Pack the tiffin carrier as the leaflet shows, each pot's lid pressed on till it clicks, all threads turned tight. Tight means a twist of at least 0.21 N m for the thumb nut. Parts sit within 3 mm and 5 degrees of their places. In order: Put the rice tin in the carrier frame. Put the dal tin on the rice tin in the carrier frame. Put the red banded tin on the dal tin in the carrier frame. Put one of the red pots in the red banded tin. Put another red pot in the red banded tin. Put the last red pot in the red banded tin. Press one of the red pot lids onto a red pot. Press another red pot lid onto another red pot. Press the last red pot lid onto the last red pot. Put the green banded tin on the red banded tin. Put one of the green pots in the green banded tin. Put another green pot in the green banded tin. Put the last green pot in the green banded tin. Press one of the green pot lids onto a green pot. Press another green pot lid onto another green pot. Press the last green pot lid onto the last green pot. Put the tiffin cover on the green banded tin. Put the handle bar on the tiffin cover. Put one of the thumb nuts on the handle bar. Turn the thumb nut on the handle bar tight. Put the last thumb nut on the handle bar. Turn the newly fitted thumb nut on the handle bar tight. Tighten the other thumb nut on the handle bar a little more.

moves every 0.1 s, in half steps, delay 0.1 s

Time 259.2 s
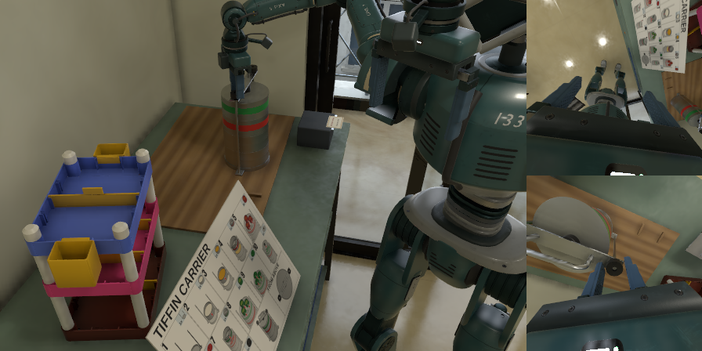C536 R476655555500600499546499411036e550585563 L545582395500600500434500575110e615544373

R500502500499378498500e503526510
R500502500499380498500
R499502498499380498500
R501500497501380497500e498522505
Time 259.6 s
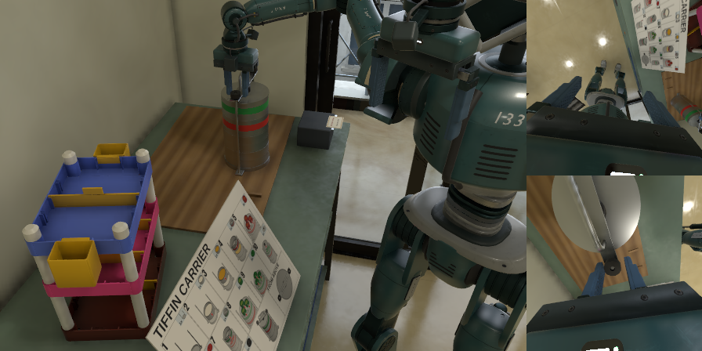C536 R476655555500600500598500478036e551590564 L545582395500600499434500575110e615544373

R503500496499378498500
R504500498499378498500
R503500501499380498500
R503500501499388498500e502514504
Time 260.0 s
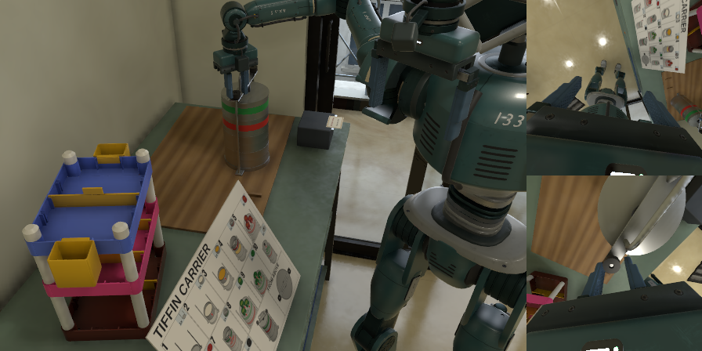C536 R476655555500600500579500561036e551593565 L545582395500600500434500575110e615544373

R502500499499428498500
R500500500502472499500
hold
R500500500500500500500
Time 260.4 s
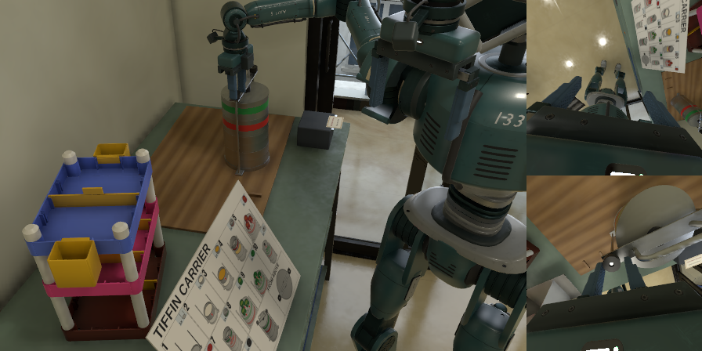C536 R476655555500600500547500588036e551595566 L545582395500600500434500575110e615544373

hold
hold
R500500500500544500485
R500500500500590500500
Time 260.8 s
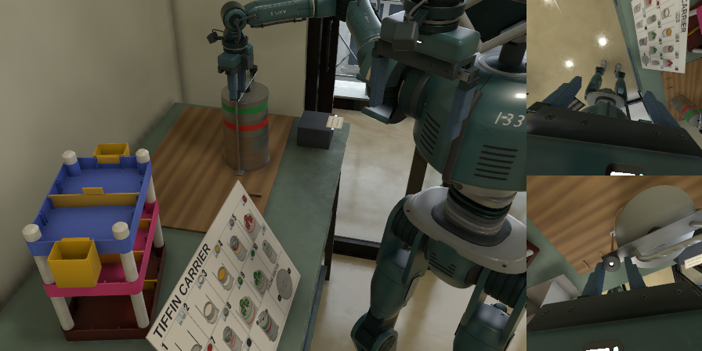C536 R477655555500600500549500587035e551595566 L545582395500600500434500575110e615544373

R500500504503612501500e501488497
R502500508503614501500
R503500510503614501500
R504500512503616501493
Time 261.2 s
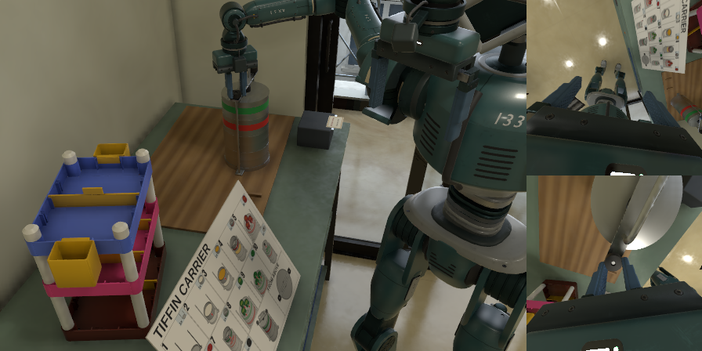C536 R476655553500600499596500528027e550593565 L545582395500600500434500575110e615544373

R504500512502616499504e503486496
R504502512502614499500e500486496
R504502512504614500500e499482494
R504502512504614500500e501478493
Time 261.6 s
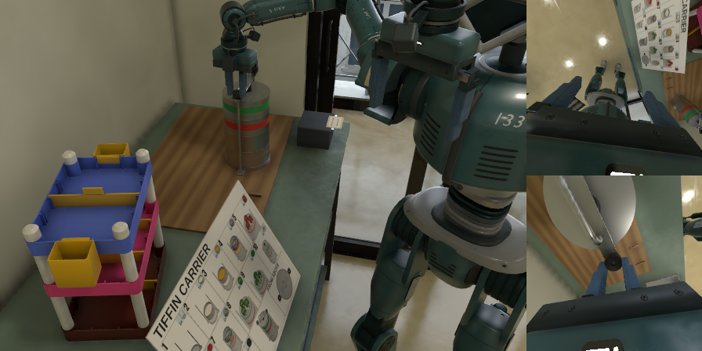C536 R476655553500600498587499450027e550590564 L545582395500600500434500575110e615544373

R504500512504614500500e499480494
R505500509504614500500
R505500509503614501500
R505500506503614501500
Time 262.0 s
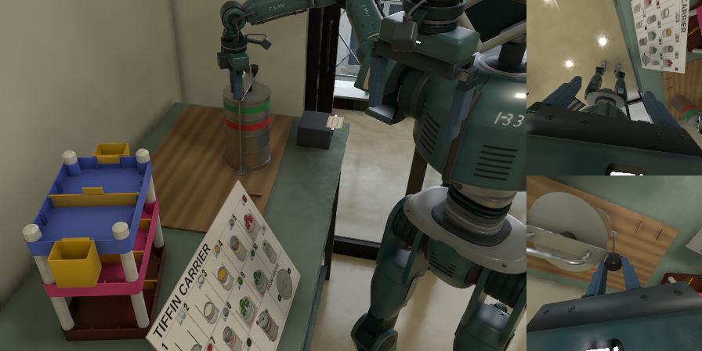C536 R476655554500600499523499403027e550586563 L545582395500600500434500575110e615544373

R505500506503614501500
R503500505502614499500e494474488
R503498505502614499500
R502496504503614501500
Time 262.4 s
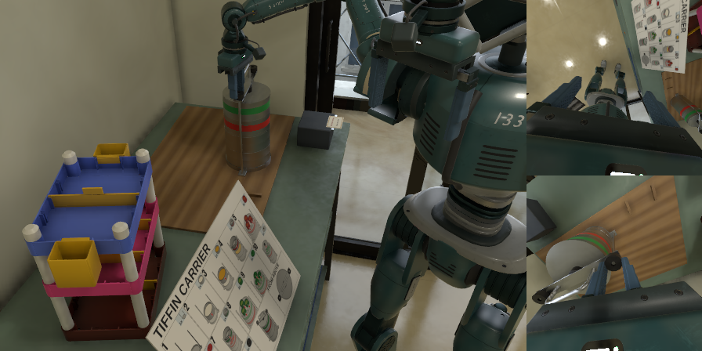C536 R476656554500600499445499416027e549580560 L545582395500600500434500575110e615544373

R501496502503612501500e493472486
R500496500503612501500
R497496499501612502500
R496494500501612502500
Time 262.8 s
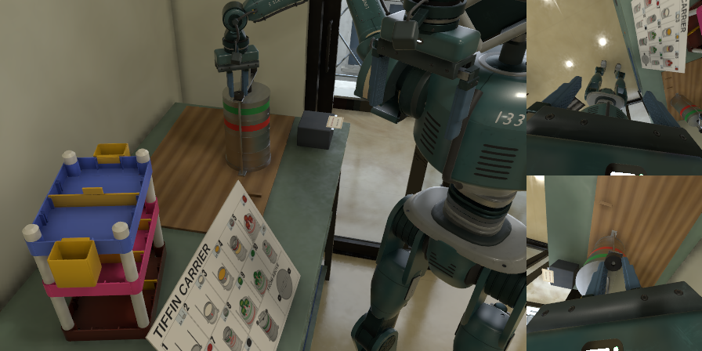C536 R477656555500600500402500482027e548575557 L545582395500600499434500575110e615544373

R496494500501612502500e488470477
R497494499502608504500
R497494499502582504500
R496494502501554502500
